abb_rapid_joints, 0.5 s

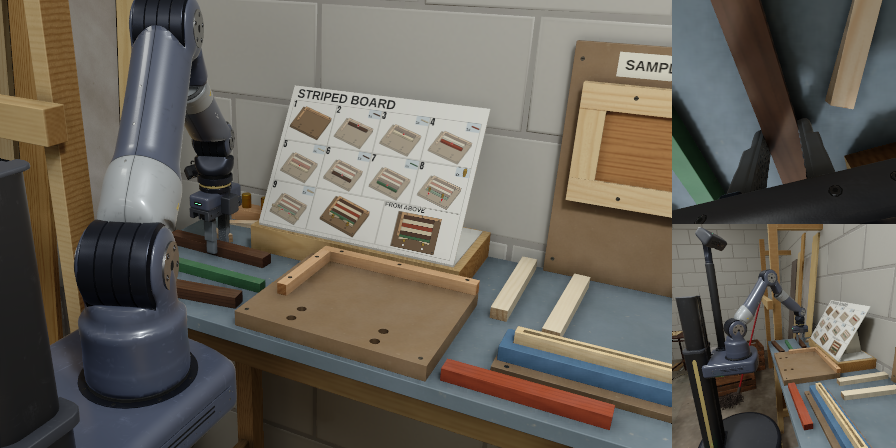R joints -23 45 84 0 51 114, 503 190 20, 0 1 -100, 100 -2 0, 29. Torso joints 507. Base. Camera -556 -619 601, 83 42 -38, 46 -89 2
MoveAbsJ [-23.0,45.4,83.7,0.3,50.6,113.8], vmax, fine, tool0;
g_MoveTo 29.1;
Set_torso [507.3];
Set_base [0.0,0.0,0.0];

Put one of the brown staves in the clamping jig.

MoveAbsJ [-20.4,38.8,84.0,0.4,56.9,111.3], vmax, fine, tool0;
g_MoveTo 0.3;
Set_base [0.2,0.0,0.0];
